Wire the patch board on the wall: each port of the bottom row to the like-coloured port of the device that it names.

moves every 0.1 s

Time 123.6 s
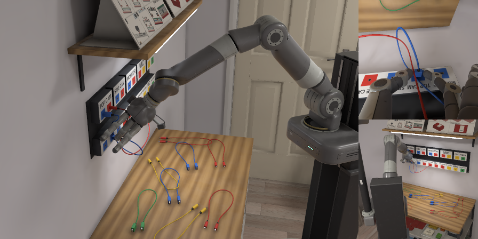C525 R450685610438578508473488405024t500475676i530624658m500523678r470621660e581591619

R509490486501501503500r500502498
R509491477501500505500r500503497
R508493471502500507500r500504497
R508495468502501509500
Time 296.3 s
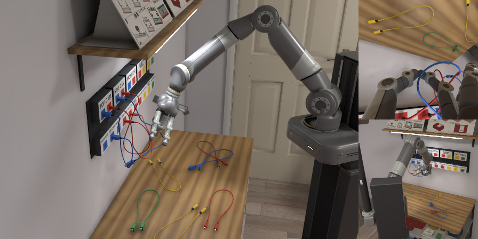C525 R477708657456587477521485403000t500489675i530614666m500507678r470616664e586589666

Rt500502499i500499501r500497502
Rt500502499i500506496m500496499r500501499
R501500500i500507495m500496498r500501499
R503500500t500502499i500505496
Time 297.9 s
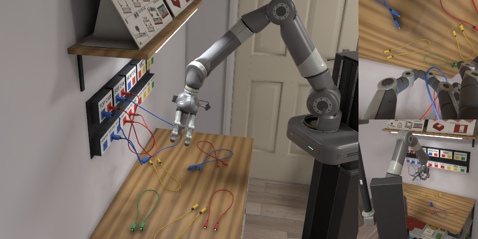C525 R503707660470595488512492401000t500491674i530600674m500507677r470602673e598578656

R523500503503502495500i500496502r500495502
R523500503503502495500i500497501r500495502
R520500502503501496500r500497501
R517500503502501497500r500498501
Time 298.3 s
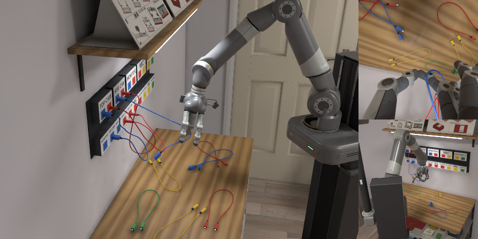C525 R513707661476597493509495401000t500491674i530595676m500507677r470595676e602575652

R512501501501501497500
R507501501
hold
R502500501
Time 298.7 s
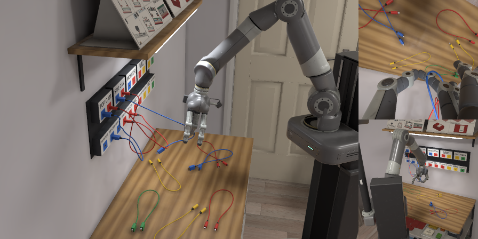C525 R516707662478597494508496400000t500491674i530595676m500507677r470595676e604574651

hold
hold
hold
hold
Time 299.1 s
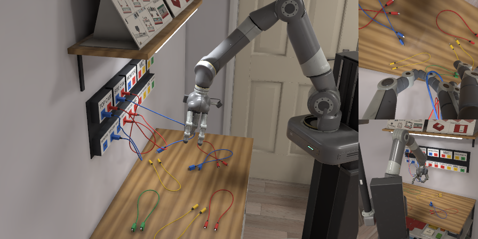C525 R517707662479598494508496400000t500491674i530595676m500507677r470595676e604574651

hold
R501500499501500500500
R503499498501501500500
R506496495500502499500
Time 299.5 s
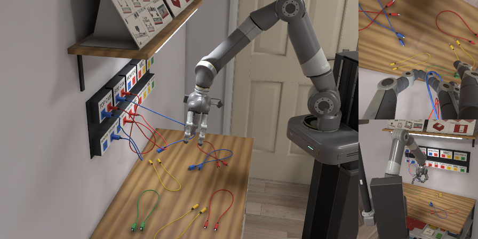C525 R517707661479598495506497400000t500491674i530595676m500507677r470595676e604574651

R509494493500503499500
R512492491500504499500
R513491489500505498500
R514491489501505497500
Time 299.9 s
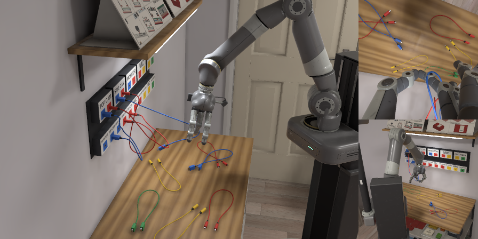C525 R522703657481598497499497400000t500491674i530595676m500507677r470595676e609571647

R513492490501504498500
R512493491500504498500
R510494493500503498500
R507497496500502499500
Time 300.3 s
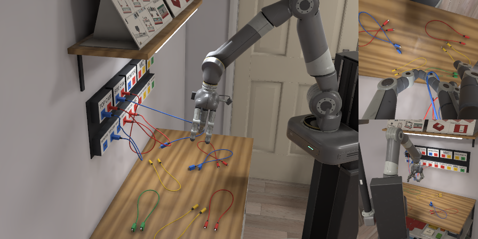C525 R527700653484599499494497400000t500491674i530595676m500507677r470595676e614569644

Rm500456469
R502500500
hold
hold
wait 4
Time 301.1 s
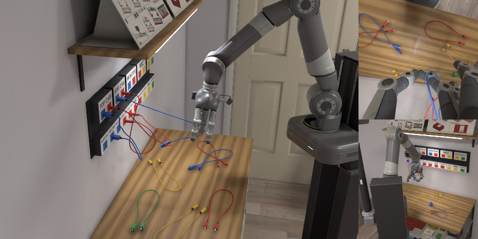C525 R527699653484599499493497400000t500491674i530595676m500507677r470595676e615569644

R500499500
R499496499501500502500
R496490498501501505500
R493484497502501508500
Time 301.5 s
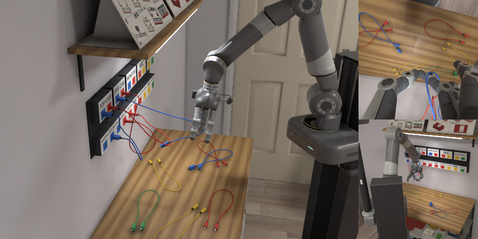C525 R526697652481598500492498400000t500491674i530595676m500507677r470595676e617568644

R490480496502502510500
R488478495502502511500
R488477494502502511500
R488478494502503510500
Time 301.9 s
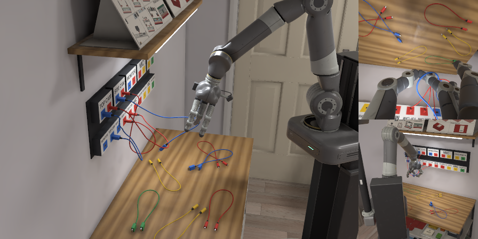C525 R521688651466594504489500401000t500491674i530595676m500507677r470595676e625566641

R488478495502502510500
R486478495502502510500
R485479496502502509500
R484481496502502509500
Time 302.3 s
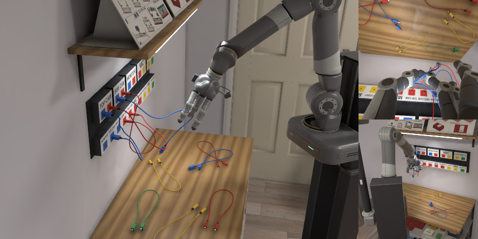C525 R515678649453588508486501401000t500491674i530595676m500507677r470595676e631565640

R483482497501502508500
R482481497501501508500
R482481497501501508500
R483482496501501507500
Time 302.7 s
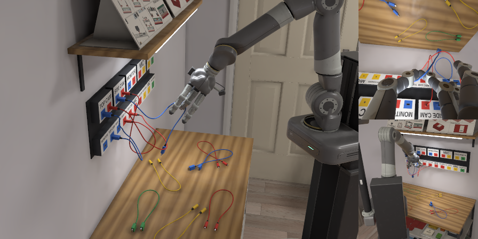C525 R507670647443582510483501401000t500491674i530595676m500507677r470595676e632565640

R482482496502502507500
R482482497502502508500
R482482497501501508500
R483482497501501507500
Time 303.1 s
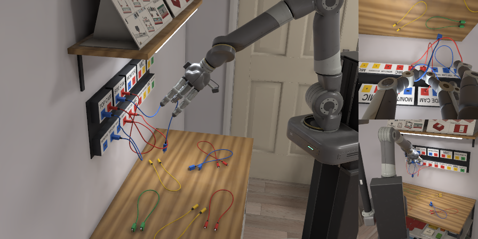C525 R499662646435575514480501402000t500491674i530595676m500507677r470595676e632565639

R486485498501501506500
R488489498501501505500
R493493499500501504500
R496496500500500502500
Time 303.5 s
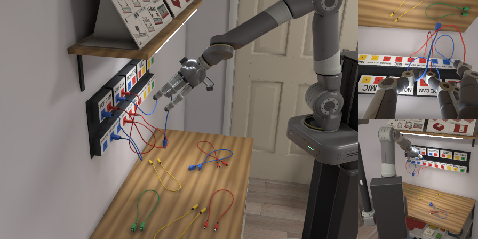C525 R493657645430570515479500402000t500491674i530595676m500507677r470595676e631565639

hold
hold
hold
hold
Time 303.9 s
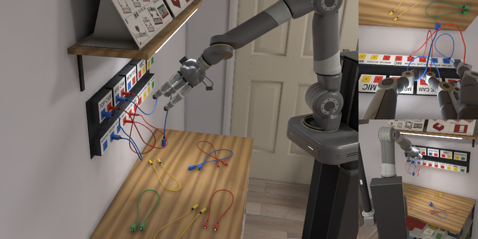C525 R493656645430569515479500402000t500491674i530595676m500507677r470595676e631565639

hold
R500499500500500501500
R499497499
R498492499501500502500
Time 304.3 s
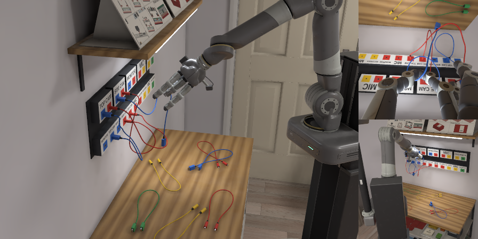C525 R493656645429569515479500402000t500491674i530595676m500507677r470595676e631565639

R496488498501500504500
R495485498501500505500
R495483498501500505500
R494483498501500506500
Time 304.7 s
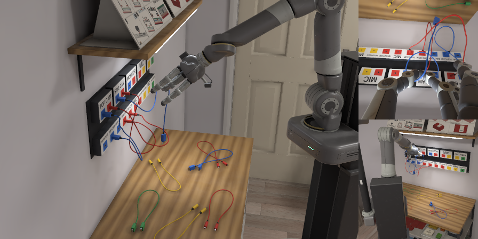C525 R491650644425564516479500402000t500491674i530595676m500507677r470595676e633565639

R494483498501500506500
R494483498501500505500
R494483497501500505500
R494485497501500505500
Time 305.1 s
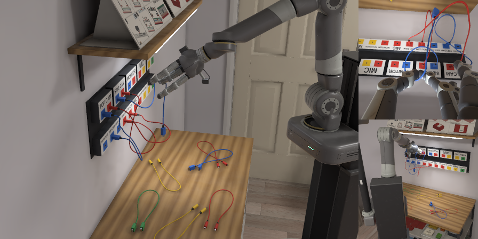C525 R488642643420557517479500402000t500491674i530595676m500507677r470595676e634565639

R495487498501500505500
R497490499501500503500
R499494500501500502500
hold
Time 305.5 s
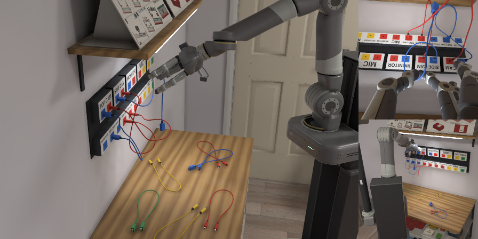C525 R486638642417553518479500402000t500491674i530595676m500507677r470595676e635565639

R500500500
hold
hold
hold
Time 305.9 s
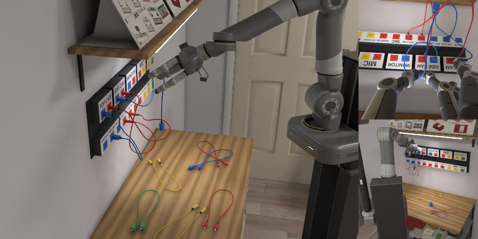C525 R486638642417553518479501402000t500491674i530595676m500507677r470595676e635565639

R498500498
R495499495
R489498489
R484498484
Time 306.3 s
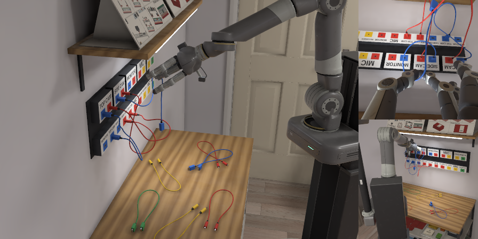C525 R484637640417553518479500402000t500491674i530595676m500507677r470595676e633565638

R481497481
R480496480
R481496480
R483497483
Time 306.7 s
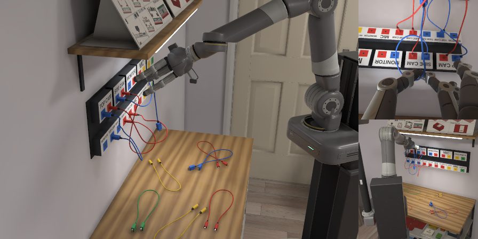C525 R476636631417553518479501402000t500491674i530595676m500507677r470595676e624566636

R488498487
R493498492
hold
R499499500
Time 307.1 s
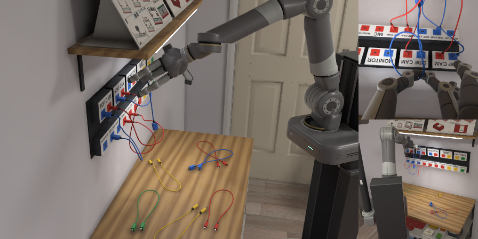C525 R472636627417553518479501402000t500491674i530595676m500507677r470595676e621567635

hold
hold
hold
hold
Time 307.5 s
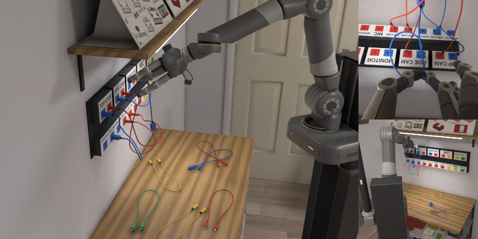C525 R472635628417553518479501402000t500491674i530595676m500507677r470595676e621567635

hold
hold
hold
R498499496
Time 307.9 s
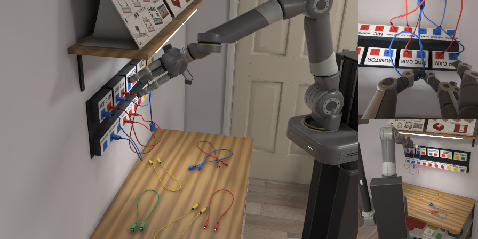C525 R472635628417553518479501402000t500491674i530595676m500507677r470595676e621567635

R494498492
R487498484
R481497477
R479496473
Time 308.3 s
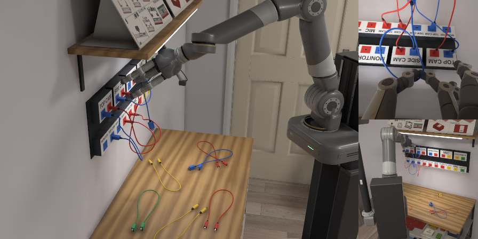C525 R465634620417553518479501402000t500491674i530595676m500507677r470595676e615569633

R480496474
R485497481
R491498489
R497498495
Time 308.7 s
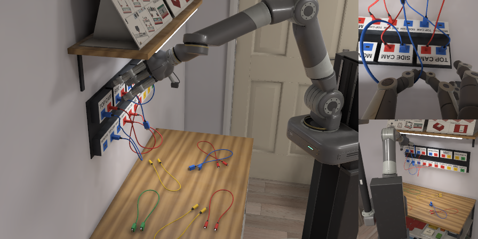C525 R459633612417553518479501402000t500491674i530595676m500507677r470595676e608572630

hold
hold
hold
hold
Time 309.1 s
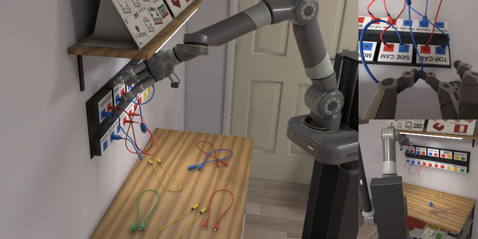C525 R460633612417553518479501402000t500491674i530595676m500507677r470595676e608572630

hold
hold
hold
hold
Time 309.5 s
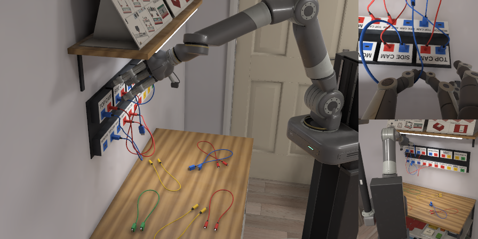C525 R460633612417553518479501402000t500491674i530595676m500507677r470595676e608572630

hold
hold
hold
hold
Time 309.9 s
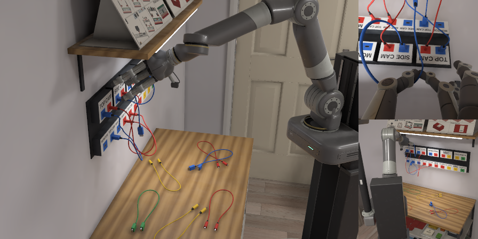C525 R460633612417553518479501402000t500491674i530595676m500507677r470595676e608572630

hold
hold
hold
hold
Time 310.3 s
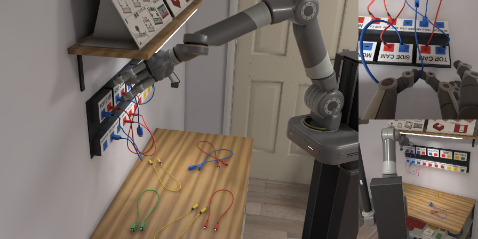C525 R460633612417553518479500402000t500491674i530595676m500507677r470595676e608572630

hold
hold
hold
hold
